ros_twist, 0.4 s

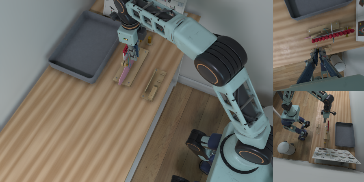R 542 -167 982, -5 0 -100, 2 -100 0, 8. Base. Camera 262 346 1825, 22 -39 -89, -90 -44 -3

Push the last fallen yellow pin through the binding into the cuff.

twist: {linear: {x: 0.006, y: 0.000, z: 0.001}, angular: {x: 0.00, y: 0.00, z: 0.00}}
gripper: {position: 0.000}
cmd_vel: {linear: {x: 0.000, y: 0.000}, angular: {z: 0.000}}
